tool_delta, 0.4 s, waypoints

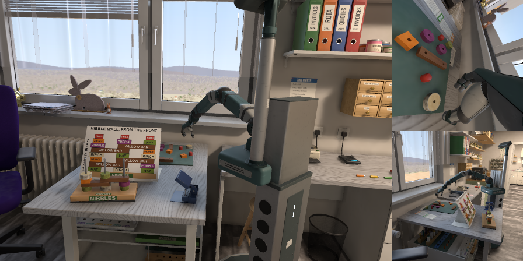R -38 476 1837, 23 91 33, -83 1 56, 59, tips 15 9 124, 24 84 125, 6 84 125. Base. Camera 1341, 1 23 97, 100 -4 0

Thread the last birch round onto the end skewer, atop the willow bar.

R510502555500499502501t500500500 B500500500
